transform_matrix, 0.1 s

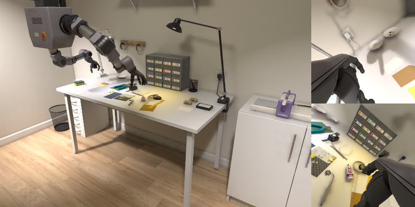R 350 -445 166, 0 0 -100, 100 0 0, 96, tips 15 -12 123, 26 105 124, 5 106 125, -16 106 122, -40 102 103. L 605 327 123, 0 -2 -100, -100 -7 0, 43, tips 15 -5 123, 24 -81 117, 5 -44 74, -11 -40 67, -27 -38 60. Base. Camera -914 -1530 675, 75 54 -37, 58 -81 -1
right matrix: 0.000 1.000 0.000 0.350 1.000 0.000 -0.001 -0.445 -0.001 0.000 -1.000 0.166; gripper: 0.096; thumb: 0.015 -0.012 0.123; index: 0.026 0.105 0.124; middle: 0.005 0.106 0.125; ring: -0.016 0.106 0.122; little: -0.040 0.102 0.103
left matrix: 0.073 -0.997 0.004 0.605 -0.997 -0.073 -0.020 0.327 0.020 -0.002 -1.000 0.123; gripper: 0.043; thumb: 0.015 -0.005 0.123; index: 0.024 -0.081 0.117; middle: 0.005 -0.044 0.074; ring: -0.011 -0.040 0.067; little: -0.027 -0.038 0.060
base: 0.000 0.000 0.000

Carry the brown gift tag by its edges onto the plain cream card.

right matrix: 0.000 1.000 0.000 0.350 1.000 0.000 0.000 -0.445 0.000 0.000 -1.000 0.166
left matrix: 0.108 -0.994 0.003 0.610 -0.994 -0.108 -0.032 0.281 0.032 0.001 -0.999 0.094; gripper: 0.034; thumb: 0.015 -0.014 0.112; index: 0.024 -0.078 0.111; ring: -0.011 -0.040 0.066; little: -0.027 -0.037 0.060
